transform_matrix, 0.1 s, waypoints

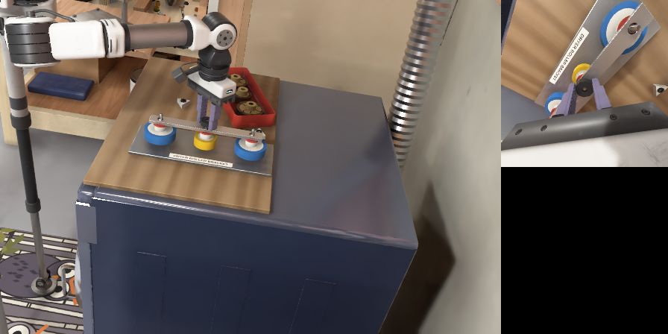R 706 -143 98, 0 0 -100, -76 65 0, 29. Base. Camera 784 -1222 773, 3 81 -59, 99 7 15
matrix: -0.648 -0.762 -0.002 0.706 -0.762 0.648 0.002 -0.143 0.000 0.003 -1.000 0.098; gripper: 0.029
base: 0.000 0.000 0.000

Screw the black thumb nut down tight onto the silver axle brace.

matrix: -0.652 -0.759 -0.002 0.707 -0.759 0.652 0.001 -0.142 0.001 0.002 -1.000 0.098; gripper: 0.039
